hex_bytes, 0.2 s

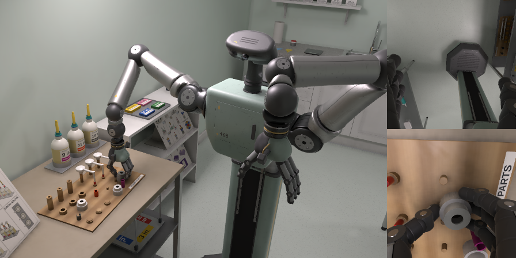R -294 910 1344, 3 100 -2, 97 -4 -26, 35, tips 0 -23 144, 23 18 145, 0 30 147, -23 20 145. L 218 520 758, 0 100 0, -83 0 56, 126, tips 0 76 145, 23 -74 147, 0 -74 147, -23 -74 147. Base. Camera 940, 2 44 90, 100 -5 0

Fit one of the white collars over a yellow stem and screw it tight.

8097F774A822802800D7580080E7F38007E07F88007CE7F28007C97F9800800800800800800000800800800800800800800800800800800800800800800
